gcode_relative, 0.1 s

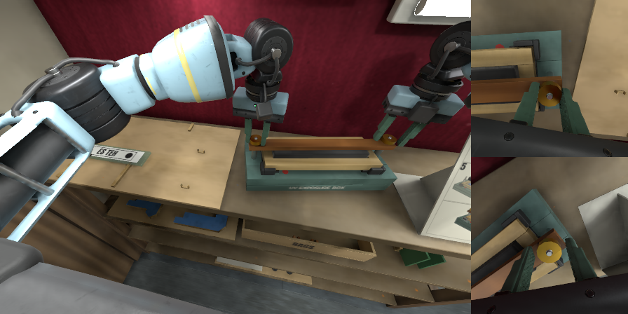R 628 -302 133, -1 0 -100, -21 -98 0, 44. L 558 35 131, -1 0 -100, 8 100 0, 29. Base. Camera 211 16 430, 67 14 -73, 20 -98 0

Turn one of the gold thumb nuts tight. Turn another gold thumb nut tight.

T1 G91 G1 X-0.2 Y0.0 Z3.9
T2 G91 G1 X0.0 Y0.0 Z0.0 A0.0 B0.0 C0.0 S19.8
